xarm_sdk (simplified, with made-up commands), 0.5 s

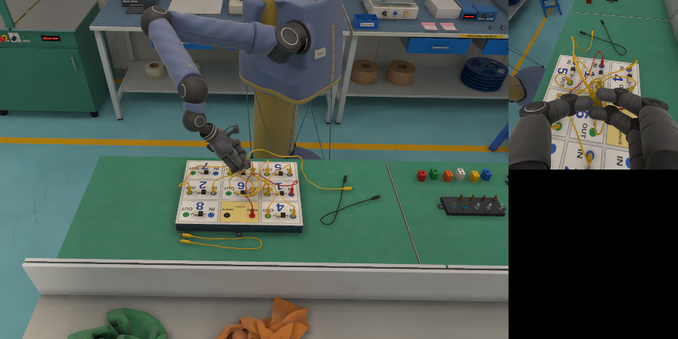R 387 -781 199, 38 50 -77, 76 -65 -4, 0, tips 0 -11 158, 15 13 160, -15 2 156. Base. Camera 1166 -1551 1194, -50 53 -68, 71 70 2
arm.set_servo_cartesian([387.2, -780.7, 198.6, -176.9, -39.2, 47.7])
arm.set_gripper_position(0)
arm.move_thumb(0.0, -11.1, 157.8)
arm.move_index(15.2, 12.8, 159.8)
arm.move_middle(-15.2, 2.5, 156.3)
base.move(0.0, 0.0, 0.0)

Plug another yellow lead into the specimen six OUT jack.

arm.set_servo_cartesian([373.1, -787.0, 96.9, -162.0, -38.0, 26.1])
arm.move_thumb(0.0, 2.9, 148.8)
arm.move_index(15.2, -3.2, 152.8)
arm.move_middle(-15.2, -2.5, 153.3)
